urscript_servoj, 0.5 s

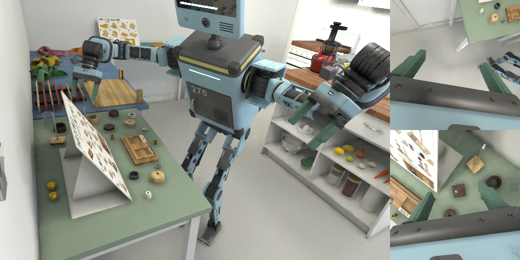R joints 102 72 -64 109 -96 74 12, 542 -370 202, 44 19 -88, 41 -91 1, 87. L joints 117 67 -40 69 96 -115 -40, 497 526 390, 33 -39 -86, -76 -65 0, 110. Torso joints 404. Base. Camera 1127 622 678, -73 -48 -49, -60 80 11
servoj([1.7885, 1.2645, -1.1233, 1.9093, -1.6833, 1.2982, 0.2033]) # right
rq_move(52) # right
servoj([2.0395, 1.1737, -0.7049, 1.2117, 1.6706, -2.0058, -0.7032]) # left
rq_move(0) # left
set_torso([0.404])
set_base([0.000, 0.000, 0.0000])

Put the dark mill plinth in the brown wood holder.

servoj([1.7552, 1.2771, -1.1688, 1.9184, -1.7124, 1.2291, 0.2059]) # right
rq_move(162) # right
servoj([2.0360, 1.1753, -0.7054, 1.2132, 1.6718, -2.0038, -0.7036]) # left
